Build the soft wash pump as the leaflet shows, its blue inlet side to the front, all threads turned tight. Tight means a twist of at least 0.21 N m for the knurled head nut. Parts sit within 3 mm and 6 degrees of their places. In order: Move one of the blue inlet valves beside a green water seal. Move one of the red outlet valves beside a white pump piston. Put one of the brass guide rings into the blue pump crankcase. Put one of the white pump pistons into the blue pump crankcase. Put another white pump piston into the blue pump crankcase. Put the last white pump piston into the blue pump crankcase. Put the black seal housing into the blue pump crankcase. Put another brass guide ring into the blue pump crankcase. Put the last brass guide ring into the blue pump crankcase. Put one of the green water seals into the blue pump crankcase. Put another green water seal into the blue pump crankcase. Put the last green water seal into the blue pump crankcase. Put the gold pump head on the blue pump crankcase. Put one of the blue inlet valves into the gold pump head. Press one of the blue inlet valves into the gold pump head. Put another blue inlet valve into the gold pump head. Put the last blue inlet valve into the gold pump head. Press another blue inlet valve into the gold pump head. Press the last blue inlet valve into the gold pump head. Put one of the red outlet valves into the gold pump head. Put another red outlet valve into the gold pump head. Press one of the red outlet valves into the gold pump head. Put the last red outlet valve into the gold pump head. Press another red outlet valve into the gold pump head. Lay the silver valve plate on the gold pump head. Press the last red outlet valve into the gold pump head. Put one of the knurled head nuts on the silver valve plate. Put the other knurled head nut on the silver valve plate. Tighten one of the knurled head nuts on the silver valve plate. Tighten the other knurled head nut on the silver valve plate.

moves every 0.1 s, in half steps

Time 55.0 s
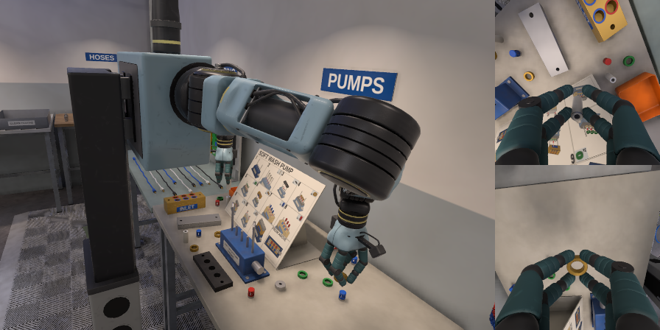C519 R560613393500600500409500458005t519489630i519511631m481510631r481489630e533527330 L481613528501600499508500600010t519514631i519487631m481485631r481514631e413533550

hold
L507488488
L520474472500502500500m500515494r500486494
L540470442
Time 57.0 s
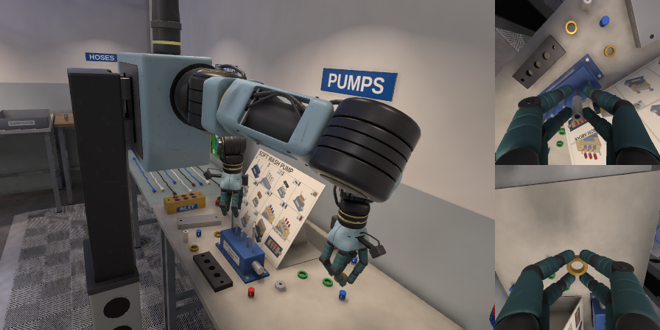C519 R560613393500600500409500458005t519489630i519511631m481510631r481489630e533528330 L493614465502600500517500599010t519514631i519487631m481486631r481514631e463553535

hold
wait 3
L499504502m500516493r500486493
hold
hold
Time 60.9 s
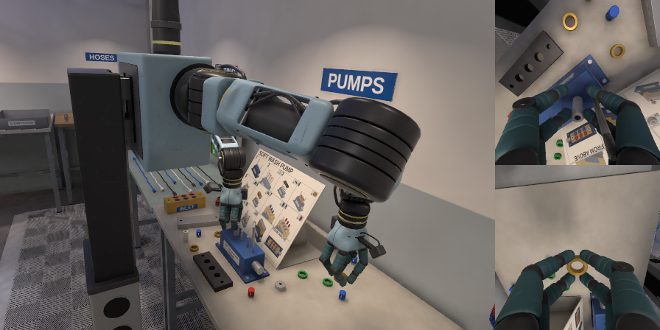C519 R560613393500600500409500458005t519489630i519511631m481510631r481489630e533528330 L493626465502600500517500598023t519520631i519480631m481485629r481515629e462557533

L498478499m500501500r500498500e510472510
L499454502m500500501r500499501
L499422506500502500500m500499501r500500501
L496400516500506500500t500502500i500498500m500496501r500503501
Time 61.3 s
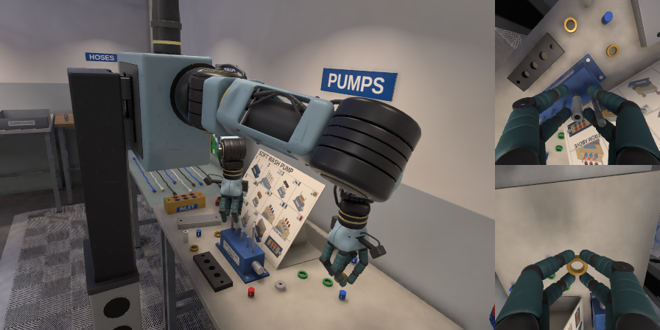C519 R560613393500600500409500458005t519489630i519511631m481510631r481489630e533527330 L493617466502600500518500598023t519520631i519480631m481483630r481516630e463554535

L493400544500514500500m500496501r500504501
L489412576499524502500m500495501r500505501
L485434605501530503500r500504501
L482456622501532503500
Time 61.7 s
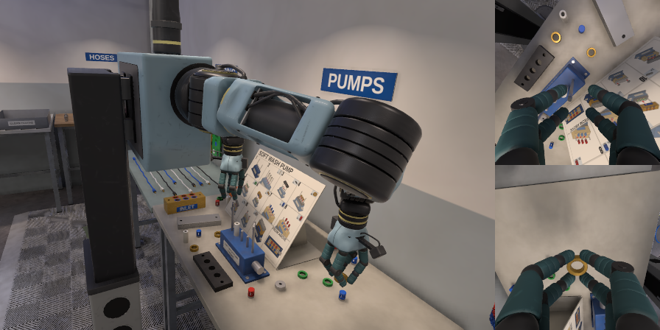C519 R560613393500600500409500458005t519489630i519511631m481510631r481489630e533527330 L492603478501600499530500595027t519522631i519478631m481479631r481520631e455544543

L482478631502534501500r500502500
L483496634500534500500
L483514634500534500500
L483528634502532501500
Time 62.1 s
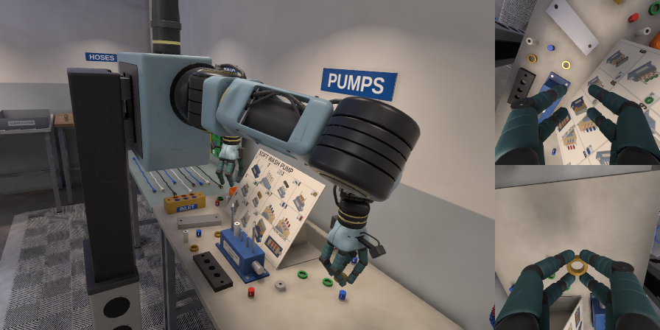C519 R560613393500600500409500458005t519489630i519511631m481510631r481489630e533527330 L489602500501600499548501588027t519522631i519478631m481478631r481522631e435537551

L483540634502532501500
L482546631502534501500
L484552628502534501500
L483556625503534499500
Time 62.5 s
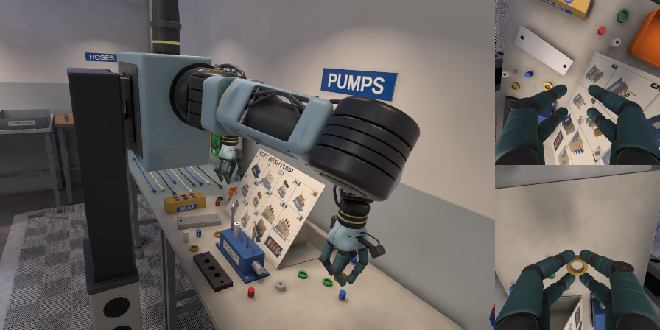C519 R560613393500600500409500458005t519489630i519511631m481510631r481489630e533527330 L487609521500600499564501577027t519522631i519478631m481478631r481522631e421534551

L484560623503534499500
L484562623503534499500
L483566620503532499500e485488499
L484572614503532499500
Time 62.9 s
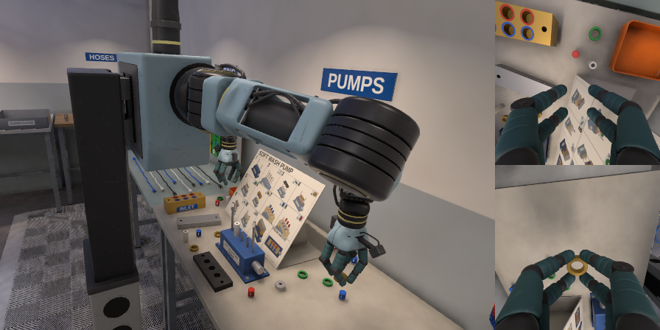C519 R560613393500600500409500458005t519489630i519511631m481510631r481489630e533527330 L484619541500600499577501564027t519522631i519478631m481478631r481522631e416534550

L487576602503532499500
L489578585503528499500
L494570558503520499500
L496558534503512499500
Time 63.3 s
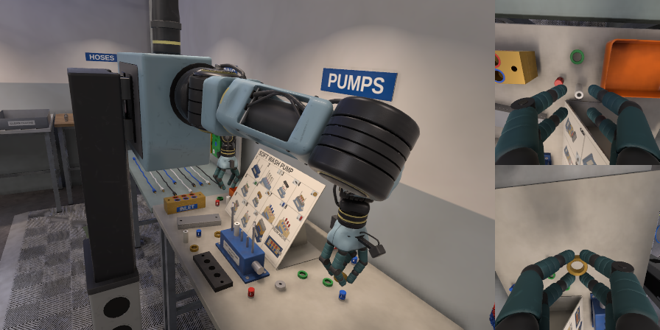C519 R560613393500600500409500458005t519489630i519511631m481510631r481489630e533528330 L482631555500600500586500552027t519522631i519478631m481478631r481522631e419536550

L499538515
L498522504
hold
L500504500500500500500
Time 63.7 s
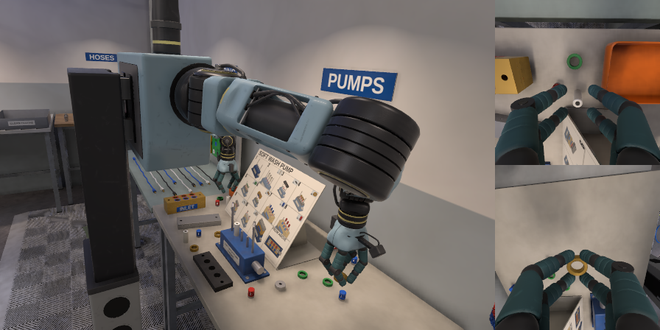C519 R560613393500600500409500458005t519489630i519511631m481510631r481489630e533528330 L482635556500600500587500550027t519522631i519478631m481478631r481522631e421538550

L500502500
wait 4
L501502498
hold
hold
hold
L501518498
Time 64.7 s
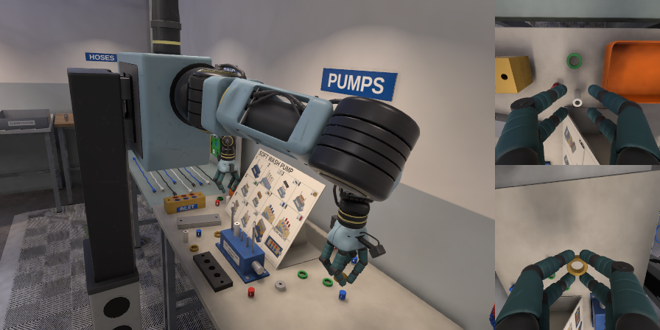C519 R560613393500600500409500458005t519489630i519511631m481510631r481489630e533528330 L482634556500600500587500550027t519522631i519478631m481478631r481522631e421538550

L501534498
L501546498
L501548498
L500538500
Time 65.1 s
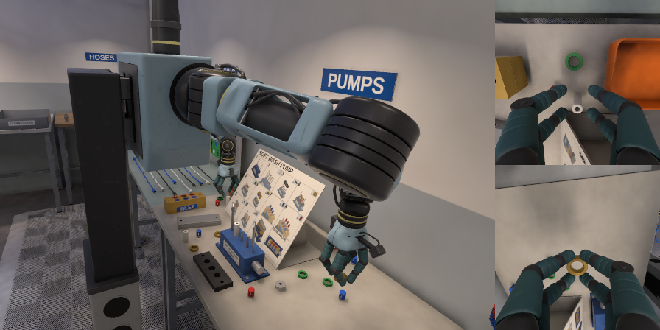C519 R560613393500600500409500458005t519489630i519511631m481510631r481489630e533528330 L483640555500600500587500550027t519522631i519478631m481478631r481522631e424540550

L500526500t500494500i500505500m500504500r500495500
L500514500
L500508500t500494500i500505500m500504500
Lt500496500i500505500m500504500r500496500
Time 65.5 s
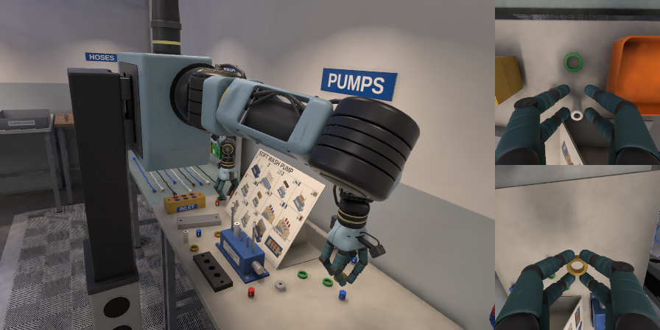C519 R560613393500600500409500458005t519489630i519511631m481510631r481489630e533528330 L483643556500600500587500550018t519516631i519482631m481482631r481518631e426542550

Lt500499500i500501500m500502500r500499500
Lt500494498i500508497m500508498r500492498
Lt500489495i500516493m500516494r500484494
L500498500t500487495i500519492m500519492r500481492
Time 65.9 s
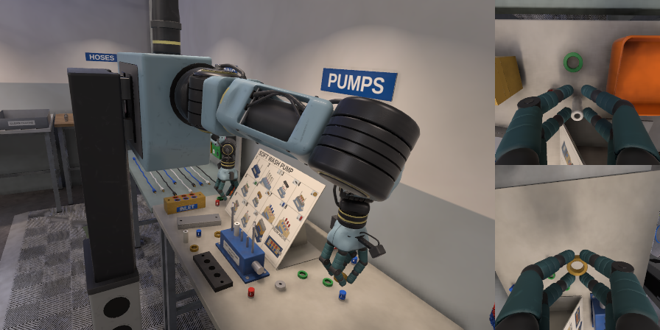C519 R560613393500600500409500458005t519489630i519511631m481510631r481489630e533528330 L483643556500600500587500550004t519510630i519490629m481485631r481515631e426542550

L500490500t500504501i500496502m500501500r500499500
L500480500t500507503m500501501r500500501
L499474502
L499470502r500498500
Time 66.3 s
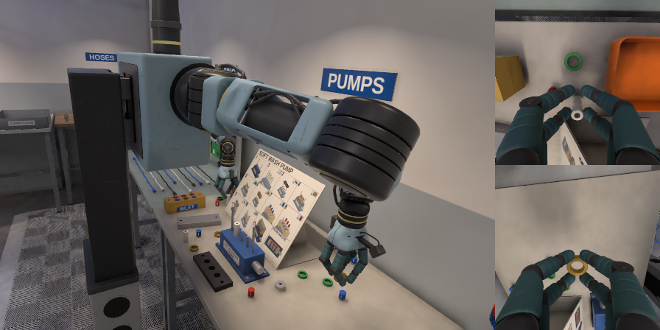C519 R560613393500600500409500458005t519489630i519511631m481510631r481489630e533528330 L483640555500600500587500550009t519513631i519488630m481484632r481516632e424541550

L498470499m500503500
L498478499m500503499r500497499
Lm500504499r500496499
hold
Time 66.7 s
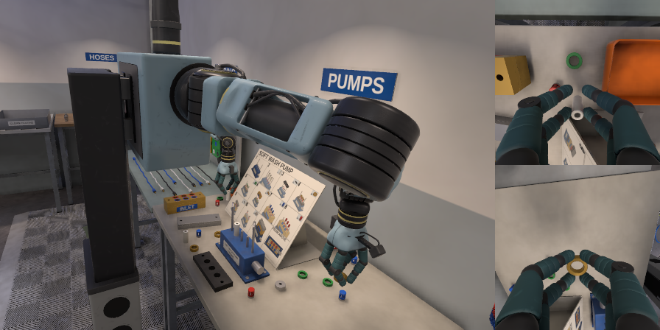C519 R560613393500600500409500458005t519489630i519511631m481510631r481489630e533528330 L483636556500600500587500550011t519513631i519486631m481484632r481516632e422539550

hold
Lm500504498r500496499
Lr500495498
L501490498m500505498
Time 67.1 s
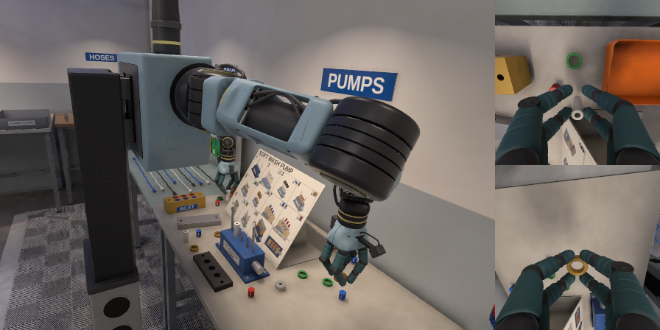C519 R560613393500600500409500458005t519489630i519511631m481510631r481489630e533528330 L483636556500600500587500550011t519513631i519486631m481485632r481516632e422539550

L501470494500502500500
L505446478500510500500r500495498
L511426454500518500500
L519418426500526500500m500506498r500494498
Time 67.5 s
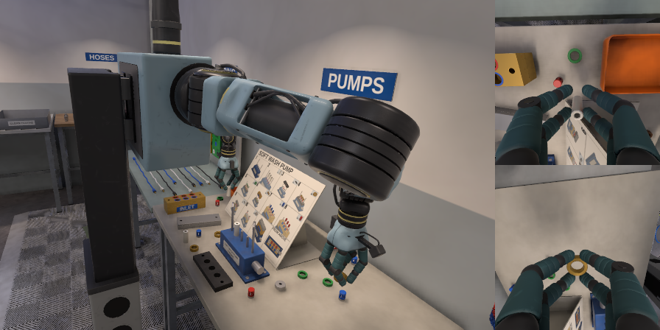C519 R560613393500600500409500458005t519489630i519511631m481510631r481489630e533528330 L484628552500600500589500546011t519514631i519486631m481485632r481515631e419536550

L523424406500530500500
L527434390500534500500
L530446380499534502500e524484506
L531458374499534502500m500507497e542490506
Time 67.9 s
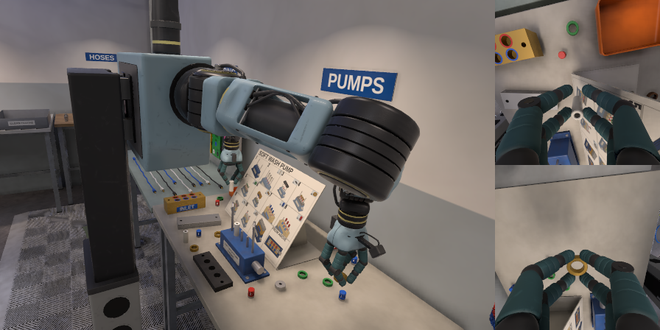C519 R560613393500600500409500458005t519489630i519511631m481510631r481489630e533528330 L488616536500600501596499530011t519514631i519486631m481485632r481515631e420534551

L530466371497534501500r500493498e556492505
L531472369497534501500
L531478369498534499500
L531482369500532500500m500507498
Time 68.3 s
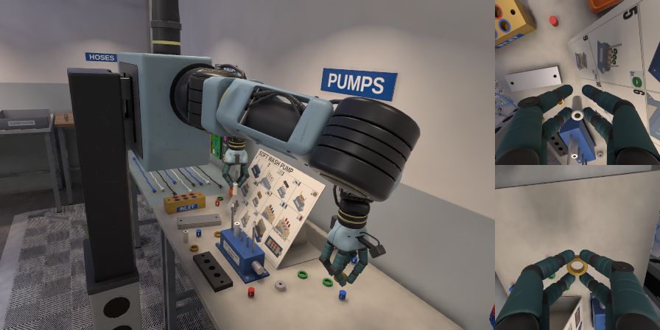C519 R560613393500600500409500458005t519489630i519511631m481510631r481489630e533528330 L493611514500600500599500510011t519514631i519486631m481485631r481515631e431535551

L531484369500532500500
L532486368500532500500r500492497
L530488367498534499500
L530490367498534499500m500508497e617504456
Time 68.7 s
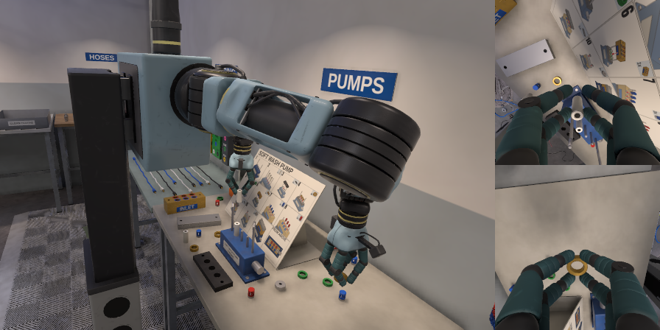C519 R560613393500600500409500458005t519489630i519511631m481510631r481489630e533528330 L499608493500600501600500492011t519514631i519486631m481485631r481515631e449539547

L530492367498534499500r500492497e618500445
L532496368498534499500
L532500368498532499500
L528510375498532499500m500509497r500491497
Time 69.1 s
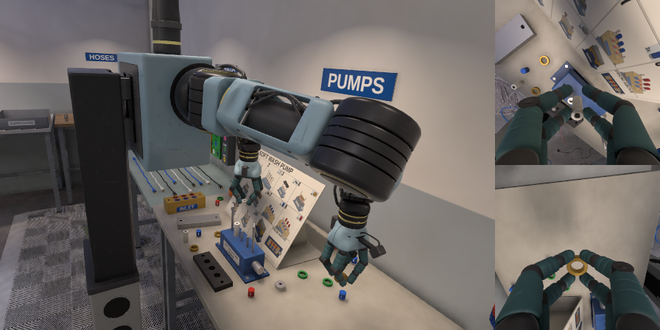C519 R560613393500600500409500458005t519489630i519511631m481510631r481489630e533528330 L505607471500600501596501472011t519514631i519486631m481485631r481515631e469542536

L526524387498530499500
L519536413498524499500
L512544443
L506540472498508499500
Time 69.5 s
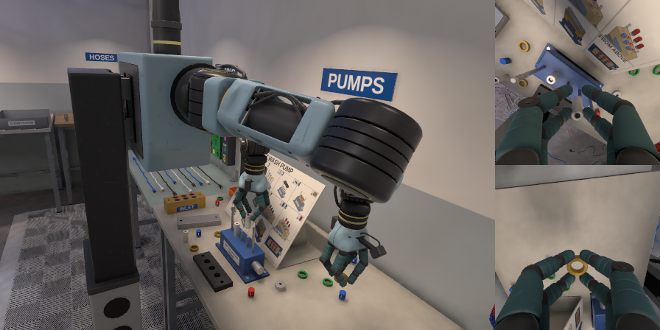C519 R560613393500600500409500458005t519489630i519511631m481510631r481489630e533527330 L509611455500600501591501459011t519514631i519486631m481485631r481515631e479546524

L501526489
Lm500510497r500490497
hold
hold
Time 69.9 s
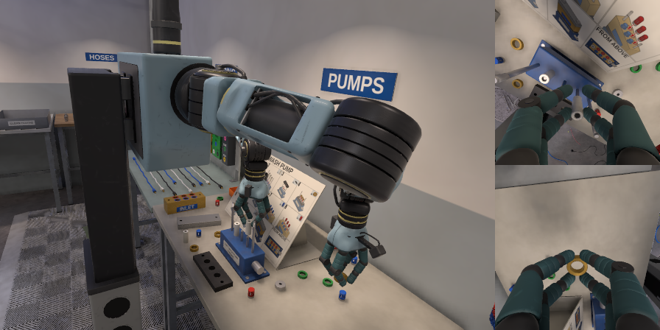C519 R560613393500600500409500458005t519489630i519511631m481510631r481489630e533527330 L509614453500600500590500457011t519514631i519486631m481485631r481515631e480548522

hold
L496502498
L497502496r500490496
hold
L496504498
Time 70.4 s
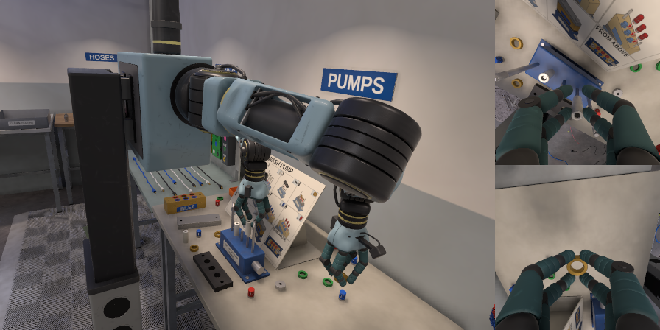C519 R560613393500600500409500458005t519489630i519511631m481510631r481489630e533528330 L509614453500600500590500457011t519514631i519486631m481485631r481515631e480548522

L498508499m500511496r500490496
L497510501
L497514501
L497516501r500490496
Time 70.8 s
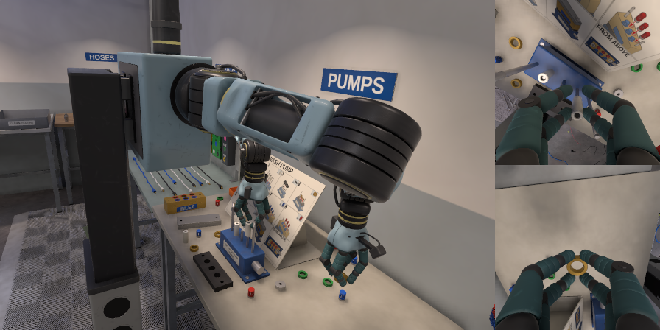C519 R560613393500600500409500458005t519489630i519511631m481510631r481489630e533528330 L509616453500600500590500457011t519514631i519486631m481485632r481514631e480548522

L498520499
L500524500
L500532500r500489496
L499536502m500512495
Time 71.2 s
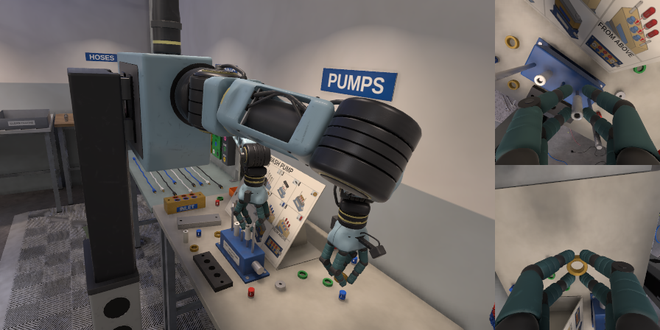C519 R560613393500600500409500458005t519489630i519511631m481510631r481489630e533527330 L509619453500600500590500457011t519514631i519486631m481485632r481514631e480550521

L497538501
L497536501
L498528499
L498520499
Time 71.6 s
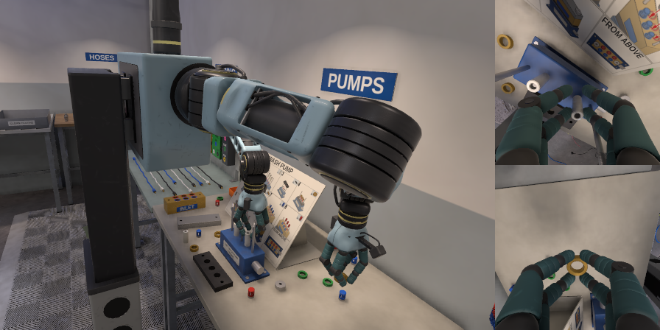C519 R560613393500600500409500458005t519489630i519511631m481510631r481489630e533528330 L509625453500600500590500457011t519514631i519486631m481485631r481514631e479552520

Lr500489495
Lm500512495
hold
hold
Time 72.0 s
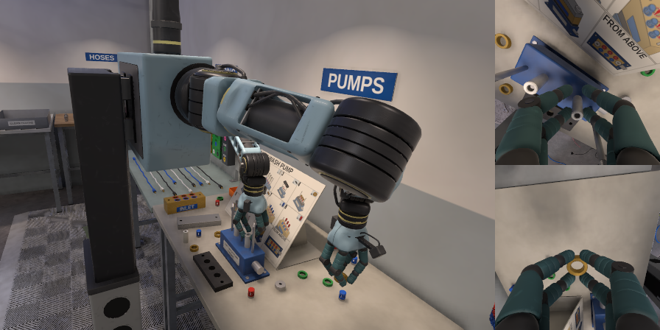C519 R560613393500600500409500458005t519489630i519511631m481510631r481489630e533527330 L509626453500600500590500457011t519514631i519486631m481486631r481515631e479553520

Lt500507500i500494500m500506496r500495496
Lm500504496r500496496
Lm500504496r500497497
Lt500502500m500503497r500498498
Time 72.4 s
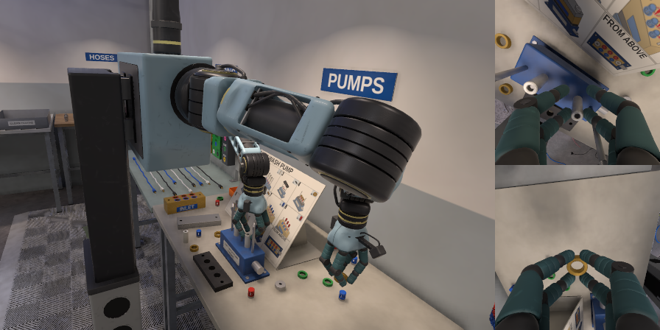C519 R560613393500600500409500458005t519489630i519511631m481510631r481489630e533528330 L509626453500600500590500457022t519520631i519481631m481485629r481515629e479553519

Lm500502498r500499499
L498500499m500501499
L498488504500498500500m500501500r500500501
L500468509501496498500m500500501r500501501
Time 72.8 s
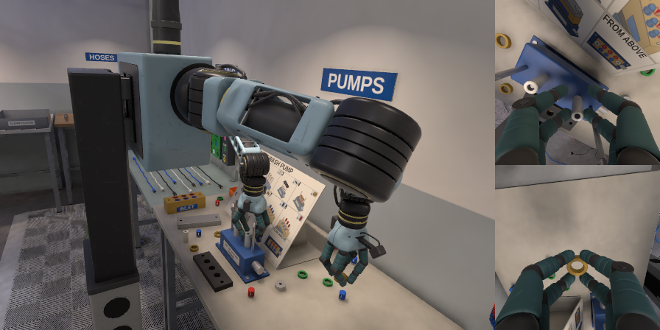C519 R560613393500600500409500458005t519489630i519511631m481510631r481489630e533528330 L509625453500600500591500458024t519520631i519480631m481484629r481516629e479552520

L499448527504488497500t500502500i500498500m500497501r500504501
L501436553509476496500m500496502r500504501
L502434581516464495500m500495502r500505501
L503442601518458496500m500496501
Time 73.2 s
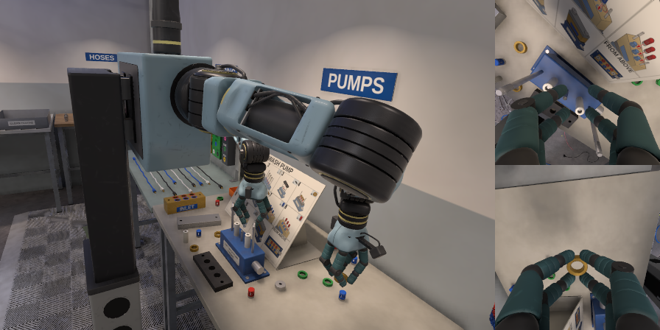C519 R560613393500600500409500458005t519489630i519511631m481510631r481489630e533527330 L509615460502600504595500468027t519522631i519478631m481481630r481520630e477547525

L498454610520458497500
L488468616520458497500m500498500
L468484607522456498500
L439500592522456498500
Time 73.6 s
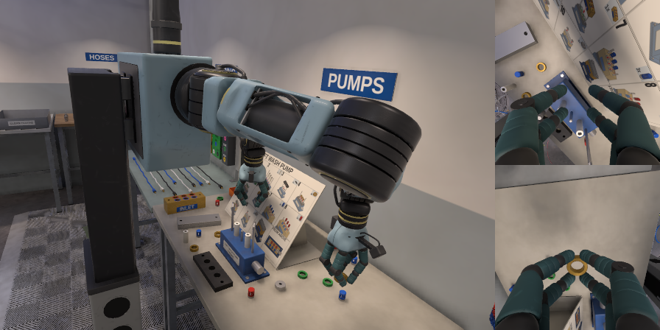C519 R560613393500600500409500458005t519489630i519511631m481510631r481489630e533527330 L508609478501599515600500491028t519522631i519478631m481478631r481522631e470542535

L412518567522456501500e458484536
L394530541521456502500
L386540518520456504500
L382544500520456504500
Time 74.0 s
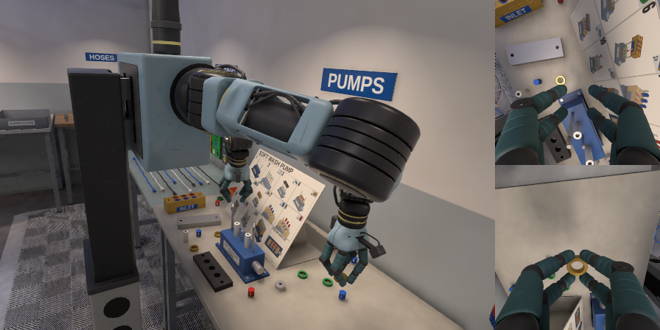C519 R560613393500600500409500458005t519489630i519511631m481510631r481489630e533528330 L492612487496596526599500516028t519522631i519478631m481478631r481522631e463543539

L383548490520456506500
L382548483520458509500
L384550479520458509500
L384550475518458509500
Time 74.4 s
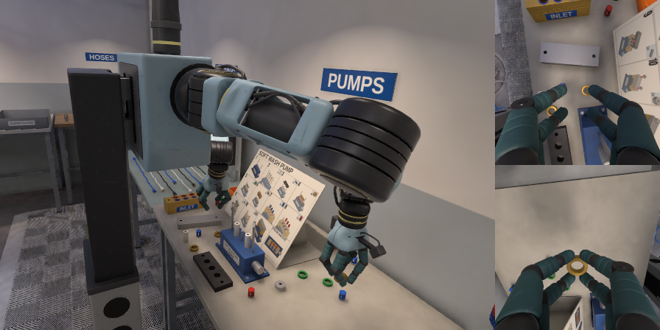C519 R560613393500600500409500458005t519489630i519511631m481510631r481489630e533528330 L473619485485593535592500539028t519522631i519478631m481478631r481522631e462552536

L392552474518458509500
L398552475515460510500
L416552478513466509500
L440550484508476506500
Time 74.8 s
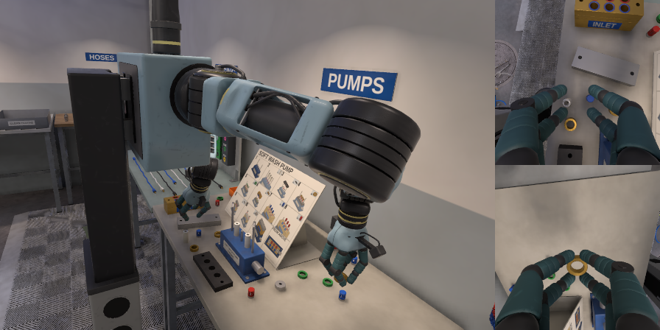C519 R560613393500600500409500458005t519489630i519511631m481510631r481489630e533528330 L456627481472588539581500559028t519522631i519478631m481478631r481522631e458562532

L466540491504486505500
L484526496
hold
L496506500500498500500
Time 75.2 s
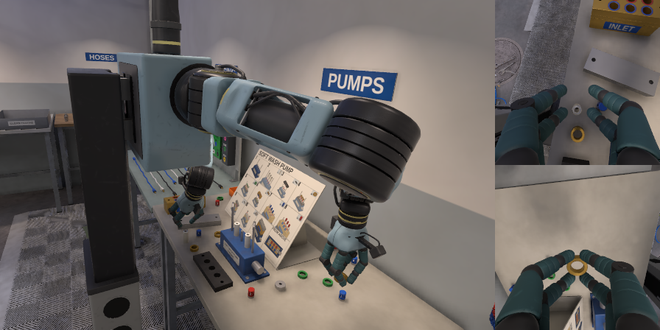C519 R560613393500600500409500458005t519489630i519511631m481510631r481489630e533528330 L452632480468586539577500564028t519522631i519478631m481478631r481522631e457566530

hold
hold
L498514499
L498524499
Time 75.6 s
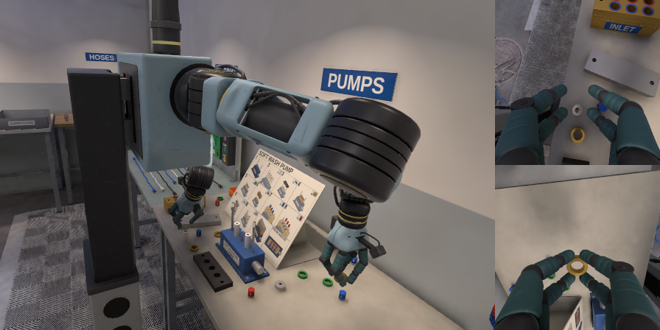C519 R560613393500600500409500458005t519489630i519511631m481510631r481489630e533528330 L452632480468586539577500564028t519522631i519478631m481478631r481522631e457566530

L498532499
L498534499
L498536499
L498534499
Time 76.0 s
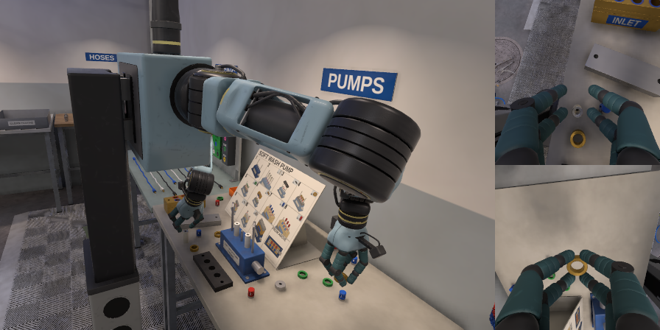C519 R560613393500600500409500458005t519489630i519511631m481510631r481489630e533528330 L451637480468586539577500564028t519522631i519478631m481478631r481522631e456567528

L500528500
L499520502t500495500i500505500m500504500r500496500
L497514501
Lt500495500m500504500r500496500
